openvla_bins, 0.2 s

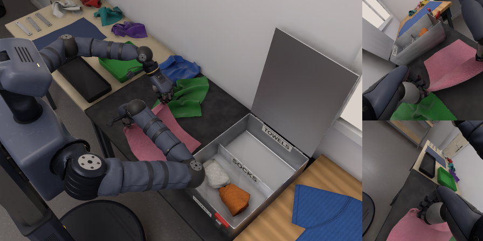R -225 17 1420, 1 61 79, -54 -66 52, 1, tips 13 36 125, 20 52 126, 3 52 126, -13 47 122, -28 49 109. L -80 -87 1497, 2 61 79, -75 -51 41, 0, tips 15 -37 125, 21 -53 126, 5 -52 126, -12 -47 122, -28 -49 109. Base. Camera 2062, -1 -61 -79

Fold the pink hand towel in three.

114 126 152 128 128 128 0 128 128 128 128 128 128 128 128 128 128 128 128 128 128 128 114 126 151 128 128 128 0 128 128 128 128 128 128 128 128 128 128 128 128 128 128 128 128 128 128
